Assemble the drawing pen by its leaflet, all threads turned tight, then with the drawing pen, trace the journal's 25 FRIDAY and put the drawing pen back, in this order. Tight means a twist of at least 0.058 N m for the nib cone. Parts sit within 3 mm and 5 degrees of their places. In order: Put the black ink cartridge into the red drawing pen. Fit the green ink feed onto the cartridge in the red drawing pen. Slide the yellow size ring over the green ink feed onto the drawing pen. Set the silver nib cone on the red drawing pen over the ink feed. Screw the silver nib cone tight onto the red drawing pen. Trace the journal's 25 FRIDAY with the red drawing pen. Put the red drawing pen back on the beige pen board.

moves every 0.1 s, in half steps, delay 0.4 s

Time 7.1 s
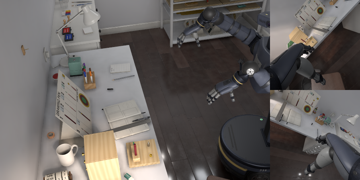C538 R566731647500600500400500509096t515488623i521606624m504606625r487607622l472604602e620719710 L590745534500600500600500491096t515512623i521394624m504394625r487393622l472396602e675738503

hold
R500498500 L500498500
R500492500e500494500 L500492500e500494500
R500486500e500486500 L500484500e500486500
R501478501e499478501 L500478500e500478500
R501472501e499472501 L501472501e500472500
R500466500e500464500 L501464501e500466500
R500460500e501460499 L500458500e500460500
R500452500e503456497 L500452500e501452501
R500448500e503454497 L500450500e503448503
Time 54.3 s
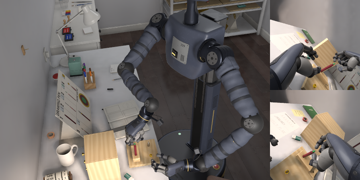C538 R481780503494600496415493447011t518528606i517565608m507543574r490540566l479539560e470731592 L505791483420500560560500580030t515476624i524431625m506431625r490460566l478461560e609735482

R528592508500486500500e531560523
R511604503e541566524
R500594500e541558521
R500574500
R500542500
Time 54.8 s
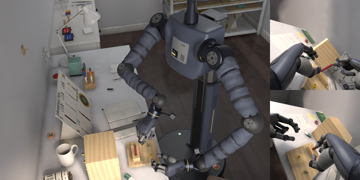C538 R495790508495600495429493429013t518527606i517566608m507543574r490540566l479539560e472738596 L505791484420500560560500580030t515476624i524431625m506431625r490460566l478461560e609735482

hold
R499502501
hold
hold
hold
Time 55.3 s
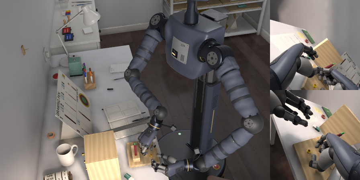C538 R496806507495600495430493429013t518527606i517566608m507543574r490540566l479539560e479747599 L505791483420500560560500580030t515476624i524431625m506431625r490460566l478461560e609735482

R507508493
R513518487
R511524489
R506522494
R501514499
hold
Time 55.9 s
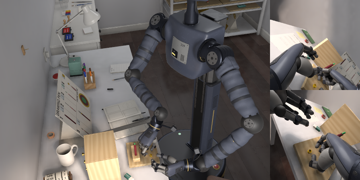C538 R497808506495600495430493429013t518527606i517566608m507543574r490540566l479539560e481747598 L505791484420500560560500580030t515476624i524431625m506431625r490460566l478461560e609735482

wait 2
Rt500505500i501494500
hold
Ri501494500
Rt500502500i501494500
Ri501494500
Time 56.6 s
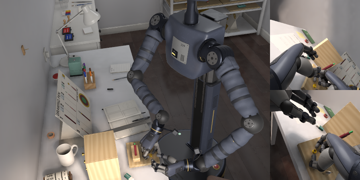C538 R498811505495600495430493429012t518527606i517566608m507543574r490540566l479539560e483748597 L505791483420500560560500580030t515476624i524431625m506431625r490460566l478461560e609735482

Rt500502500i501494500
Rt500500499i500499498
R501502501t500501498i500498497m500500498r500500497l500500498
R501504501m500500497
R500504500t500503499i500496499m500500497r500500497l500500497
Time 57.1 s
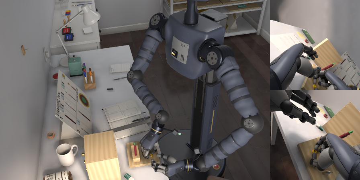C538 R498811505495600495430493429003t518532607i519557609m507543574r490540566l479539560e483748597 L505791484420500560560500580030t515476624i524431625m506431625r490460566l478461560e609735482

R500504500m500500497r500500497
R500504500m500500497l500500498
Rr500501498l500501498
Rm500501498r500501498
hold
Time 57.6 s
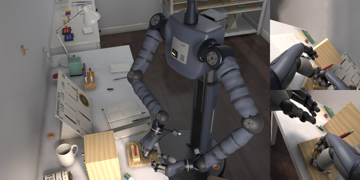C538 R498812505495600495430493429002t517533606i518557608m507543571r490540563l479540557e483748597 L505791484420500560560500580030t515476624i524431625m506431625r490460566l478461560e609735482

hold
R500494500
R499484501
R499462501
R499438501
R500414500e473474493
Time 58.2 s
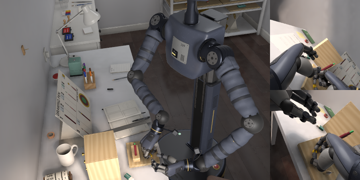C538 R498811505495600495430493429002t517534606i518557608m507544567r490541560l478541555e483748597 L505791484420500560560500580030t515476624i524431625m506431625r490460566l478461560e609735482

R499402499e472466489
R493396499e472464489
R482404499501500499500e472464492
R449438495e460456497
R419474490e452452506
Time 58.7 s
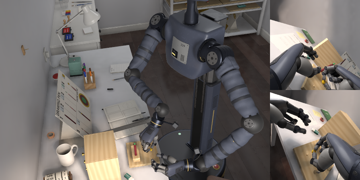C538 R497794505495600494430492429002t518534606i518557609m507544567r490541560l478541555e477743597 L505790484420500560560500580030t515476624i524431625m506431625r490460566l478461560e609735482

R414498490e460466511
R429504492e476484513
R460502494e490494507
Re497498503
hold
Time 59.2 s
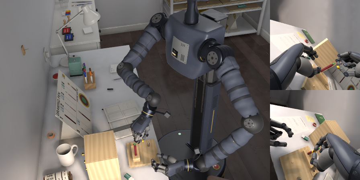C538 R483780504495600495430493429002t518534606i518557609m507544567r490541560l478541555e467733597 L505791484420500560560500580030t515476624i524431625m506431625r490460566l478461560e609735482

hold
R500506500501502496500
R500508497506500491500
R500510497504500493500
R501508499
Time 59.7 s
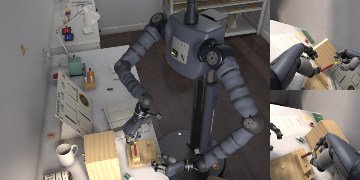C538 R478781503495600495430493429002t518534606i518557609m507544567r490541560l478541555e466732598 L505791484420500560560500580030t515476624i524431625m506431625r490460566l478461560e609735482

R500510503
R499508501
R499506501
R500504500
R500506500t500502499i501495498
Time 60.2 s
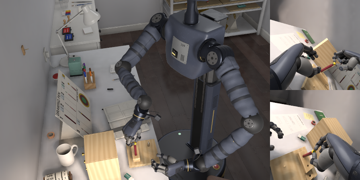C538 R478783503500600498429498429002t518534606i518557609m507544567r490541560l478541555e467733598 L505791483420500560560500580030t515476624i524431625m506431625r490460566l478461560e609735482

R500506500
R500508500
R500508500
R501510501
R501512501
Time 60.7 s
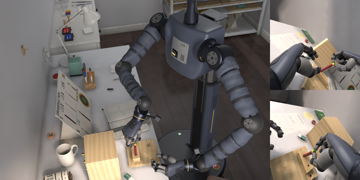C538 R478785503500600498429498430002t518534607i518556609m507544567r490541560l478541555e467734598 L505791484420500560560500580030t515476624i524431625m506431625r490460566l478461560e609735482

hold
hold
hold
Rt500501500i500498499
Rt500499500i500499500
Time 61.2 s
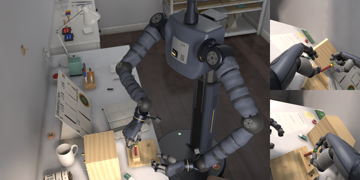C538 R478787503500600497429498429002t517534606i519556609m507544567r490541560l478541555e468734598 L505791484420500560560500580030t515476624i524431625m506431625r490460566l478461560e609735482

Rt500498500i500502500
Rt500497500i500503500
Rt500496501i500504500
Rt500492501i499510499m500500502r500500502l500500501
Rt500495500m500499504r500499503l500500502
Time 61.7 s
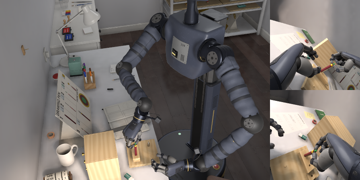C538 R478787503500600497429498429003t517533606i518557609m507544567r490541560l478541555e468735598 L505791484420500560560500580030t515476624i524431625m506431625r490460566l478461560e609735482

Rt500498499i499506499m500499505
Rm500500504r500499503l500500502
hold
Rm499500502r500500502
Rr500501502l501499502
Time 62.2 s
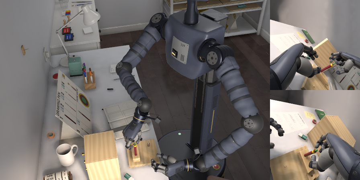C538 R478787503500600498429498430015t517526607i517568608m507543571r490540563l478541556e468735598 L505791484420500560560500580030t515476624i524431625m506431625r490460566l478461560e609735482

Rm500500501
Rr500500501l500499501
Rl500499501
R501486501t500501500i500498499
R503458506t500503500i500497499m500500497r500500497l500500498
R517450525500500503500t500501500i500499500m499500500r500500499l500500499e479484510
R540464556499500504500m500500501r500500501l501500500e477496526
R554492576497498506500l500500501
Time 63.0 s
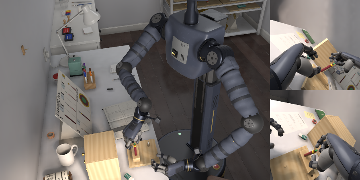C538 R478787503500600498429498430014t517526606i517568608m506544574r490540566l479539560e468734598 L505791483420500560560500580030t515476624i524431625m506431625r490460566l478461560e609735482

R555520580497498506500l500500501
R545552568
R531582545e514540531
R520592525e518534521
R513582516e518530515
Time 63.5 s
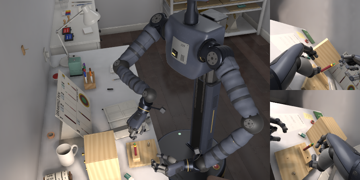C538 R487779515496600495430494429013t517528606i517567608m506543574r490540566l479539559e464736606 L505791483420500560560500580030t515476624i524431625m506431625r490460566l478461560e609735482

R507556510500500500500e513520510
R503524506
hold
hold
R500500500
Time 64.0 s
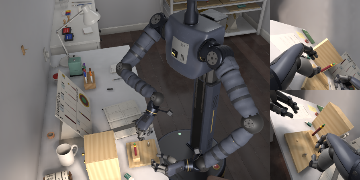C538 R493799524495600496430494429013t517527606i517567608m507544574r490540566l479539560e468745611 L505791483420500560560500580030t515476624i524431625m506431625r490460566l478461560e609735482

R501502499
R506510494
R511520489
R510534490
R506542494
R501538499
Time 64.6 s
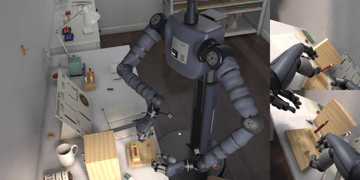C538 R494801524495600495430493429013t517527606i517567608m507544574r490540566l479539560e468745611 L505791484420500560560500580030t515476624i524431625m506431625r490460566l478461560e609735482

R499528501
R500516503
hold
hold
Rt500504500i500496500
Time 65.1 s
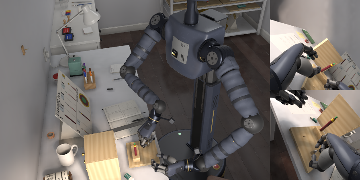C538 R495810523495600496430494429013t517527606i517567608m507544574r490540566l479539560e473749610 L505791484420500560560500580030t515476624i524431625m506431625r490460566l478461560e609735482

Rt500505500i500495500
Ri501495500
Ri501495500
Ri501495500
Rt500501500i500495500
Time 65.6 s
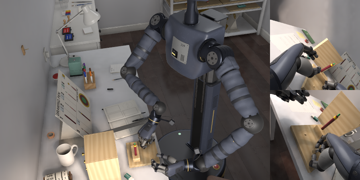C538 R495811523495600495430493429008t517530606i518564608m507544574r490540566l479539560e473749610 L505791484420500560560500580030t515476624i524431625m506431625r490460566l478461560e609735482

Rt500503500i500495500
Rt500500499i500499499r500500499
R500500500t501502499i501497498m500500498r500500498l500500498
Rt501504498i501496497m500500497r500500497l501500497
Rm500500497r500500497
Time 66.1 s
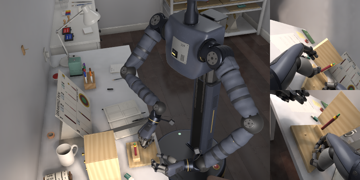C538 R495811523495600495430493429003t517533607i518557609m507544574r490540566l479539560e473749610 L505791484420500560560500580030t515476624i524431625m506431625r490460566l478461560e609735482

Rt500505498i501494498m500500497r500500497l501501497
Rm500500497r500500497
Rt500505498m500500497r500500497l500500498
Rm500500497r500500497l500500498
R500498500
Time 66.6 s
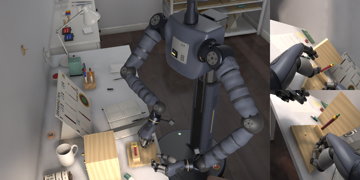C538 R495811523495600495430493429002t518534606i519557608m507544571r491540563l479539556e473749610 L505791484420500560560500580030t515476624i524431625m506431625r490460566l478461560e609735482

R500490500i501494497m500500497r499501497l500501498
R500478500e490490496
R500456500m500500497l500501498e484482493
R497434497e482478493
R491412492m500501498r500501499l500501499e479470487
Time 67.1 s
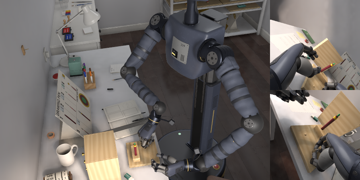C538 R495810523495600495430493429002t518534606i519557608m507544567r490540559l479540553e473749610 L505791484420500560560500580030t515476624i524431625m506431625r490460566l478461560e609735482

R486400483500500500500e474462480
R480398475500496500500e473454476
R477408469500488500500r500502499e473452479
R476442470500478500500
R477478475500468500500
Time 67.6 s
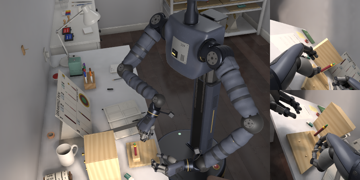C538 R494792521495600495430493429002t518534606i519557608m507545563r490541557l478542551e467742608 L505791484420500560560500580030t515476624i524431625m506431625r490460566l478461560e609735482

R479498476500462500500
R479502476500462500500
R479504476500462500500
R479504476500462500500
R479504476499462499500e482472504
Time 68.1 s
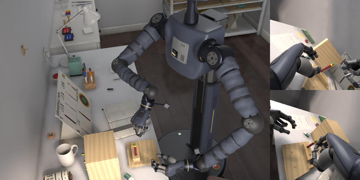C538 R488779513496600494447493415002t518534606i519557608m507545563r490543556l478542551e460732607 L505791484420500560560500580030t515476624i524431625m506431625r490460566l478461560e609735482

R480502477499462499500
R480502477500462500500
R480504477501464499500
R482502479499468499500
R486500483499474499500
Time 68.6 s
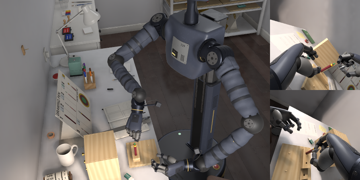C538 R482780506498600494483493402002t518534606i519557608m507545563r490543556l478542551e456726608 L505791484420500560560500580030t515476624i524431625m506431625r490460566l478461560e609735482

R491500492500486500500
R499500499
hold
hold
R499504499 L489502511500496500500
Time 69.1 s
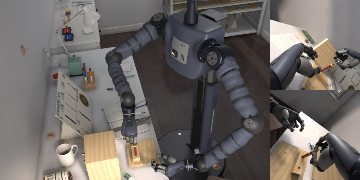C538 R478780502500600494505494400002t518534606i519557608m507545563r490543556l478542551e455721605 L505791483420500560560500580030t515476624i524431625m506431625r490460566l478461560e609735482

R497508497 L475504526500490500500
R499510499 L463506540501484501500
R499510501 L456508547500482500500
R500512503 L451508550500480500500
R501512501 L446508548500480500500
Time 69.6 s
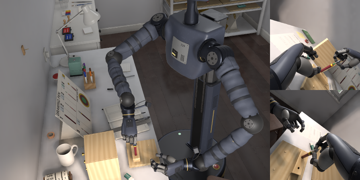C538 R478781502500600494505494400002t518534606i519557608m507545563r490543556l478542551e455721605 L502791486418500557557500582030t515476624i524431625m506431625r490460566l478461560e609737483

L445506544500486500500
R500502500 L445502536500492500500
R499502499 L458500523
L469500514
R500502500 L480500509
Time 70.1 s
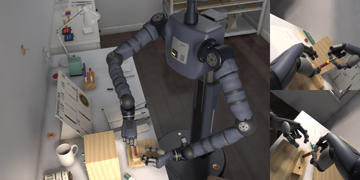C538 R478784502500600494505494400002t518534606i519557608m507545563r490543556l478542551e456722605 L489793498410500544544500590030t515476624i524431625m506431625r490460566l478461560e606750494

L484500507
L490500504
hold
hold
hold
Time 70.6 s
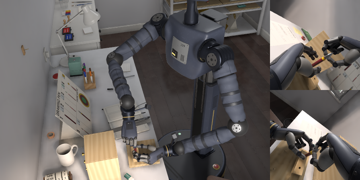C538 R478784502500600494505494400002t518534606i519557608m507545563r490543556l478542551e456723605 L481793502409500542542500591030t515476624i524431625m506431625r490460566l478461560e601755497

L503500500
hold
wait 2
L501500499
L503500500
hold
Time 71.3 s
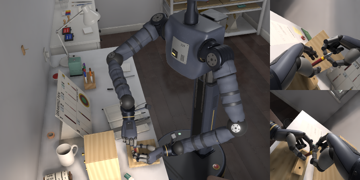C538 R478784502500600494505494400002t518534606i519557608m507545563r490543556l478542551e456723605 L480793502409500542542500591030t515476624i524431625m506431625r490460566l478461560e601755498

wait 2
Lt500494500i500504500m500504500
hold
Li500504500m500504500
Lt500495500i500504500m500505500
Li500504500
Lt500496500i500505500m500505500
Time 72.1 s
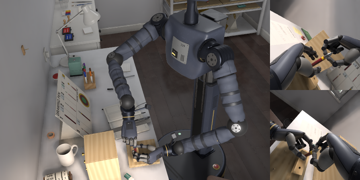C538 R478784502500600494505494400002t518534606i519557608m507545563r490543556l478542551e456723605 L481793502409500542542500591026t515473624i524432625m506433625r490460566l478461560e601755498

Lt500496500i500505500m500505500
Lt500496500i500505500m500505500
Li500505500m501500500
Lt500497499i500501499m500501499
Lt500495498i499501499m500502499r500500498l501500498
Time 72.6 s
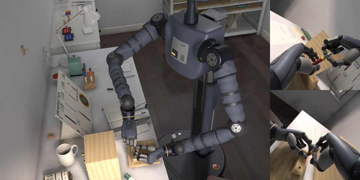C538 R478784502500600494505494400002t518534606i519557608m507545563r490543556l478542551e456723605 L481793502409500542542500591012t515467624i524439625m506440625r490460566l478461560e601755498

Lr500500497
Lt500494498i500503499m500504499l500500497
Lt500495499r500500497
hold
Lr500499498l500499498
hold
